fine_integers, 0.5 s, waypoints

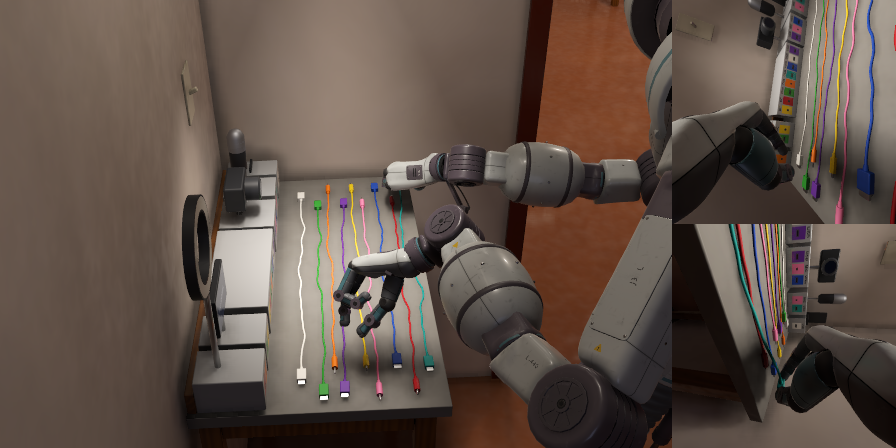R 563 -395 45, 30 -78 -56, 95 30 9, 4, tips 19 40 153, 24 74 155, 9 56 79. L 555 203 104, 32 55 -77, -90 44 -7, 8, tips 21 -38 153, 23 -78 155, 9 -54 93. Base. Camera 327 1274 1084, 19 -80 -57, -98 -21 -4
56259,-39506,4463,13543,17698,-6220,399,1916,4044,15302,2444,7372,15496,851,5594,7880,55470,20307,10376,-13482,20956,4056,775,2125,-3796,15313,2344,-7783,15471,865,-5439,9324,0,0,0

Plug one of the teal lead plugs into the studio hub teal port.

58598,-33716,7481,11726,21781,-6196,0,2223,5364,14899,2629,6073,15029,850,5603,7876,55488,20252,10268,-13481,20969,4070,782,2140,-3851,15333,2341,-7686,15419,863,-5443,9340,0,-14,0
